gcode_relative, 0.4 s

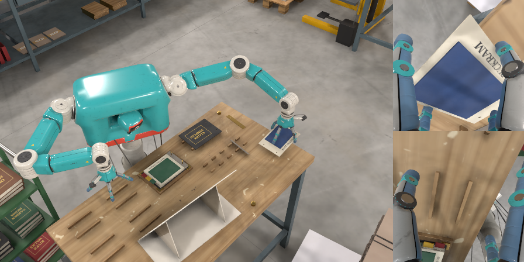R 382 -143 94, 2 0 -100, -100 4 -2, 126, tips 0 -73 123, 95 0 110, 0 72 124, -96 0 109. L 321 737 52, 1 -1 -100, 89 45 0, 124, tips 0 68 124, 80 0 120, 0 -69 124, -84 0 118. Base. Camera 1537 -59 1494, -68 19 -71, 31 95 -4

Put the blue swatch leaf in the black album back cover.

T2 G91 G1 X-0.2 Y-35.0 Z14.0 A-0.4 B0.1 C-9.4 S109.6
